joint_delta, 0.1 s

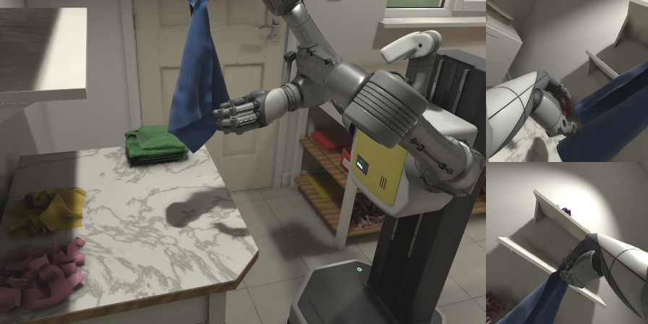R joints 137 54 -74 84 -115 78 -118, 621 -38 1331, 71 0 -71, 71 0 71, 0, tips 18 45 133, 25 60 136, 6 62 136, -11 55 132. L joints 118 45 -73 120 -131 109 1, 584 12 1093, 87 -43 -25, -45 -90 0, 49, tips 13 -18 134, 25 -84 135, 7 -83 135, -12 -85 131. Torso joints 477. Base. Camera 841 865 1457, -30 -82 -49, -95 32 5

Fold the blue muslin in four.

Rt501516494i498489496m500493497r500500500 L503499495497501496502499t500501500i500500500m500500500r500499500
